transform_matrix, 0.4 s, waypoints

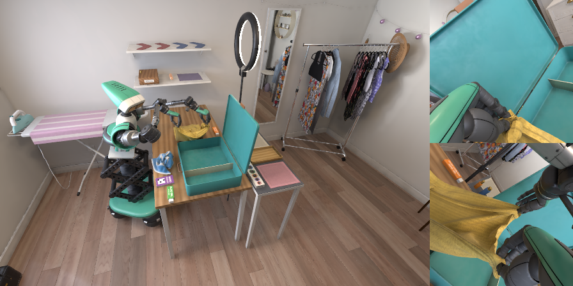R 445 -132 1089, 10 -33 -94, 99 9 7, 0, tips 11 44 121, 22 53 125, 2 52 128, -13 47 121, -27 49 109. L 678 -148 1089, 21 -12 -97, -85 47 -24, 0, tips 15 -41 124, 23 -54 127, 2 -50 125, -13 -47 121, -28 -49 109. Base. Camera 339 -1525 1895, 23 78 -58, 96 -27 2
right matrix: -0.057 0.994 0.096 0.445 0.941 0.085 -0.326 -0.132 -0.332 0.072 -0.940 1.089; gripper: 0.000; thumb: 0.011 0.044 0.121; index: 0.022 0.053 0.125; middle: 0.002 0.052 0.128; ring: -0.013 0.047 0.121; little: -0.027 0.049 0.109
left matrix: -0.484 -0.849 0.210 0.678 -0.875 0.469 -0.118 -0.148 0.002 -0.241 -0.971 1.089; gripper: 0.000; thumb: 0.015 -0.041 0.124; index: 0.023 -0.054 0.127; middle: 0.002 -0.050 0.125; ring: -0.013 -0.047 0.121; little: -0.028 -0.049 0.109
base: 0.000 0.000 0.000

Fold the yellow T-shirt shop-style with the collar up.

right matrix: -0.093 0.990 0.101 0.449 0.947 0.120 -0.299 -0.125 -0.308 0.068 -0.949 1.093; thumb: 0.020 0.074 0.104; index: 0.019 0.034 0.115; middle: 0.006 0.035 0.118
left matrix: -0.469 -0.860 0.200 0.683 -0.883 0.457 -0.109 -0.137 0.002 -0.228 -0.974 1.095; thumb: 0.020 -0.081 0.102; index: 0.018 -0.027 0.114; middle: 0.005 -0.039 0.119; ring: -0.013 -0.047 0.122; little: -0.028 -0.050 0.109
